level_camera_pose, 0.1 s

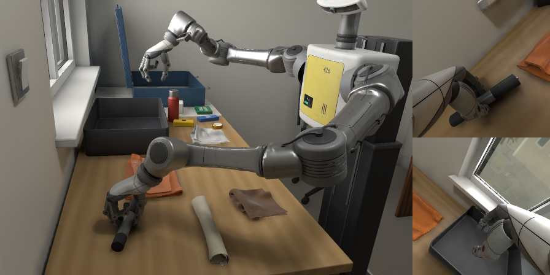R -183 268 1309, 0 100 0, -94 0 -34, 39, tips 14 23 134, 26 78 135, 7 78 135, -11 43 71. L -183 531 744, 0 100 0, 100 0 -2, 21, tips 15 -31 134, 25 -68 135, 7 -68 135, -11 -44 65. Base. Camera 551, 2 36 93, 100 -5 0
R454567577500600500406500466039t500500500i500500500m500500500r500500500 L454633436500600500600500498021t500500500i500500500m500500500r500500500 B500500500

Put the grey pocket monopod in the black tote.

Rr500500499 L454633436500600500600500498007t502476491i498512496m499512495r500499497
